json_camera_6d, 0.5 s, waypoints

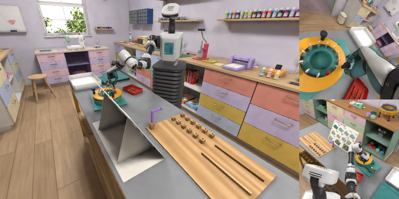R -271 -127 1077, -2 89 45, -91 -20 36, 11, tips 15 28 124, 16 64 125, 7 45 63, -10 43 56, -22 41 51. Base. Camera 504, 1 -89 -46
{"arm": {"position": [-0.271, -0.127, 1.077], "rotation": [-0.410, 0.401, -0.819, -0.912, -0.198, 0.360], "gripper": 0.011, "thumb": [0.015, 0.028, 0.124], "index": [0.016, 0.064, 0.125], "middle": [0.007, 0.045, 0.063], "ring": [-0.010, 0.043, 0.056], "little": [-0.022, 0.041, 0.051]}, "base": [0.000, 0.000, 0.000]}

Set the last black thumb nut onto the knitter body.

{"arm": {"position": [-0.272, -0.129, 1.076], "rotation": [-0.410, 0.399, -0.820, -0.912, -0.204, 0.356], "gripper": 0.017, "thumb": [0.015, 0.023, 0.124], "index": [0.016, 0.068, 0.125], "middle": [0.007, 0.045, 0.063], "ring": [-0.010, 0.043, 0.055], "little": [-0.021, 0.041, 0.051]}, "base": [0.000, 0.000, 0.000]}
